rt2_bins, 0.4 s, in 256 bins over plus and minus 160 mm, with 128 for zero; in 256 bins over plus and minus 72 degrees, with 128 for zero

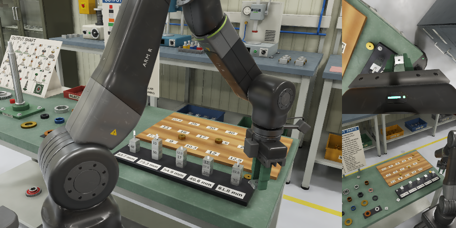R 389 -258 55, 0 0 -100, -74 -67 0, 23. Base. Camera -254 -365 468, 81 45 -37, 50 -87 2

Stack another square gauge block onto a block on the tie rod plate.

0 137 189 159 127 128 151 255 128 128 128
